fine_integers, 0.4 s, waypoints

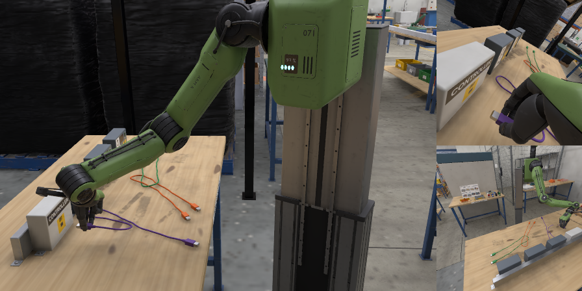R 327 -511 64, -2 -16 -99, -86 -50 10, 10, tips 16 32 124, 23 58 126, 8 57 125, -10 43 55. Base. Camera 946 331 645, -78 -52 -35, -54 84 -2
32674,-51147,6431,26041,-14786,909,1010,1591,3227,12375,2309,5757,12555,754,5717,12533,-1017,4324,5529,0,0,0

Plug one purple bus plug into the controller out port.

32644,-51131,6390,26041,-14787,904,0,1832,5798,11274,2101,4351,12004,539,4242,11753,-1014,4279,5568,-2,0,-60
